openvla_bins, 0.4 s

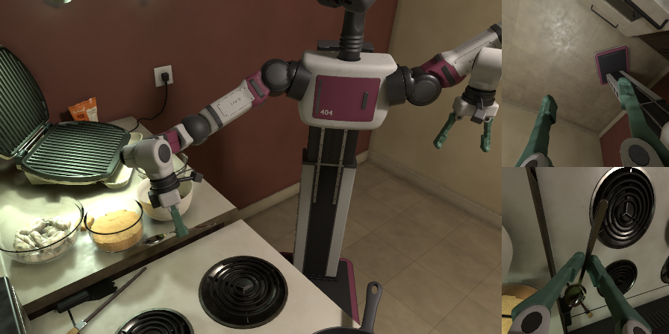R -177 158 955, 23 90 38, 32 30 -90, 6. L 539 -58 969, -1 84 54, -99 -8 11, 100. Camera 775, 1 -84 -54

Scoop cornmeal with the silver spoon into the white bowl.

128 128 127 128 128 128 0 128 150 142 128 128 128 255
